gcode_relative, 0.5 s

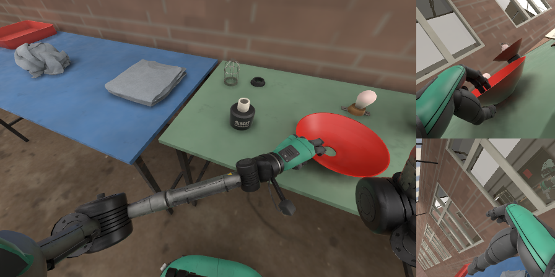R 439 -40 562, 32 95 8, 86 -32 41, 96, tips 15 -12 123, 21 106 124, 4 106 125, -13 107 122, -28 104 102. L 470 -231 48, 43 -63 -65, -36 54 -76, 32, tips 15 -23 124, 24 -70 125, 6 -70 125, -10 -40 66, -22 -39 60. Base. Head 9 40. Camera 157 13 468, 63 12 -77, 15 -99 -3

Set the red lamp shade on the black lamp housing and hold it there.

T2 G91 G1 X0.8 Y-1.2 Z-1.2 A0.0 B0.0 C0.0 S23.9
T2 M100 (thumb) 0.1 -5.5 -0.4
T2 M100 (index) 0.0 4.1 0.0
T2 M100 (middle) 0.0 5.2 -0.1
